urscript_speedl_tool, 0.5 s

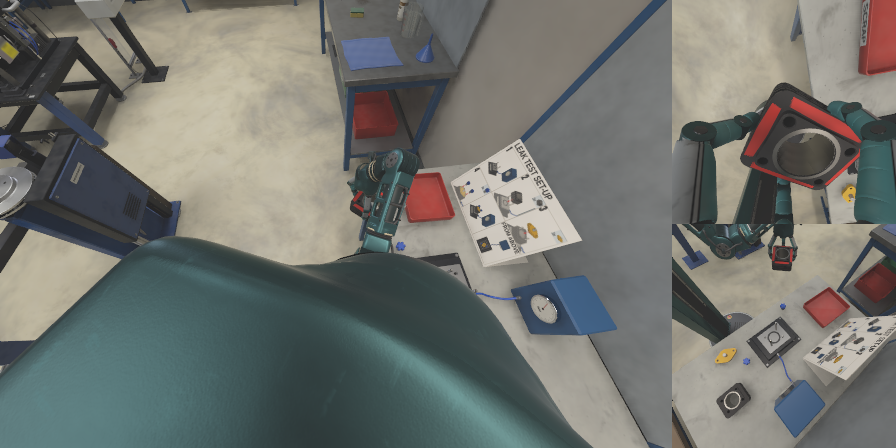R 102 661 405, 0 100 0, 81 0 -59, 95, tips 0 -39 151, 56 32 153, -55 32 153. Base. Camera 903, 0 90 43, 100 0 0

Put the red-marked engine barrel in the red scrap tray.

speedl(in_tool([0.000, 0.002, 0.001, 0.00, -0.01, 0.02]), a=5)
rq_move(116)
set_thumb([0.000, 0.000, 0.000])
set_index([0.000, 0.000, 0.000])
set_middle([0.000, 0.000, 0.000])
set_base([0.071, -0.001, -0.061])
